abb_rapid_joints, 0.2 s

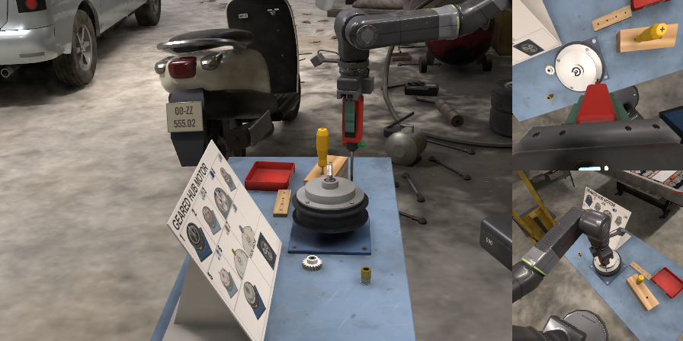R joints 7 23 70 0 87 31, 530 -121 268, 0 0 -100, -61 -79 0, 42. Torso joints 412. Base. Camera 1152 1338 806, -24 -89 -38, -96 27 -4
MoveAbsJ [6.7,23.0,69.5,0.0,87.2,30.7], vmax, fine, tool0;
g_MoveTo 41.8;
Set_torso [411.7];
Set_base [0.0,0.0,0.0];

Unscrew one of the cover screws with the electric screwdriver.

MoveAbsJ [6.7,23.3,70.2,0.0,86.5,30.7], vmax, fine, tool0;
g_MoveTo 31.8;
Set_base [-0.2,0.1,0.0];
